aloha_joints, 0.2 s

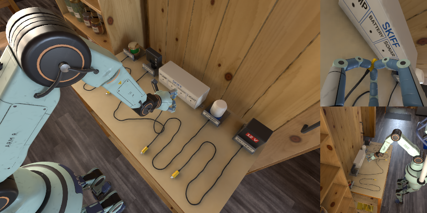R joints 5 39 115 -7 -31 68, 613 -38 889, 76 0 -65, 28 -90 34, 10, tips 0 -15 133, 9 5 132, -12 7 133. Torso joints 285. Base. Camera 242 -315 1553, 38 37 -85, 72 -70 1
[0.081, 0.675, 2.002, -0.125, -0.533, 1.182, 0.07, 0.000, -0.015, 0.133, 0.009, 0.005, 0.132, -0.012, 0.007, 0.133, 0.285, 0.000, 0.000, 0.000]

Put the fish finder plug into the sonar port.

[0.082, 0.683, 1.976, -0.129, -0.511, 1.186, 0.00, 0.000, -0.007, 0.126, 0.009, 0.004, 0.132, -0.005, -0.002, 0.125, 0.285, 0.000, 0.000, 0.000]
